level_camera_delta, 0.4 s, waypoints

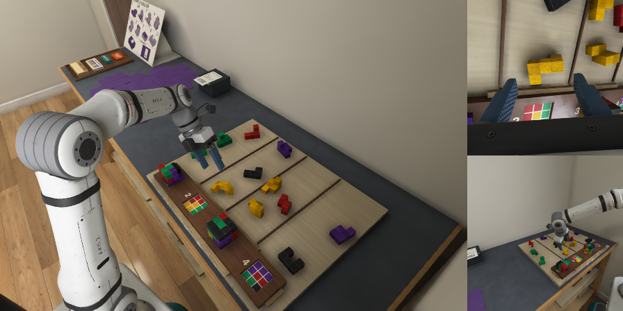R -105 616 615, 36 89 -27, 72 -45 -54, 66. Camera 725, -4 69 73, 100 6 0

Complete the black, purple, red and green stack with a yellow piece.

R524557483501499499500
